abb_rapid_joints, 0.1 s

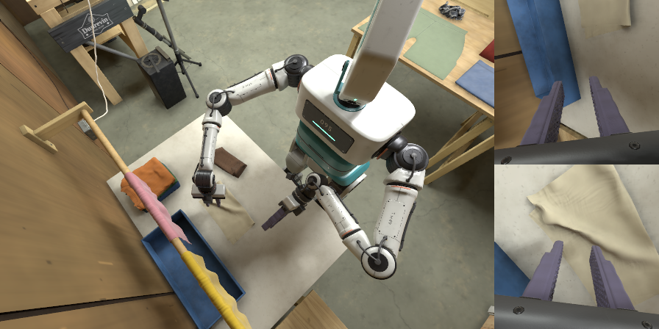R joints 75 26 -89 72 78 -77 -3, 564 -151 66, 6 3 -100, -76 64 -3, 37. L joints 78 32 -108 134 16 -94 15, 452 88 163, 78 -5 -62, -62 4 -78, 35. Torso joints 401. Base. Camera 611 214 1152, -24 -35 -91, -78 62 -4
T_ROB_R: MoveAbsJ [75.5,26.0,-88.7,71.6,77.6,-77.3,-3.3], vmax, fine, tool0;
T_ROB_R: g_MoveTo 37.1;
T_ROB_L: MoveAbsJ [78.1,31.9,-108.0,134.4,15.6,-93.6,15.2], vmax, fine, tool0;
T_ROB_L: g_MoveTo 35.4;
Set_torso [401.2];
Set_base [0.0,0.0,0.0];

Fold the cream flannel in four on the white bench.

T_ROB_R: MoveAbsJ [75.0,25.2,-88.5,74.6,75.2,-76.9,9.8], vmax, fine, tool0;
T_ROB_R: g_MoveTo 40.1;
T_ROB_L: MoveAbsJ [81.3,36.9,-106.6,137.4,18.7,-92.2,13.7], vmax, fine, tool0;
T_ROB_L: g_MoveTo 39.4;
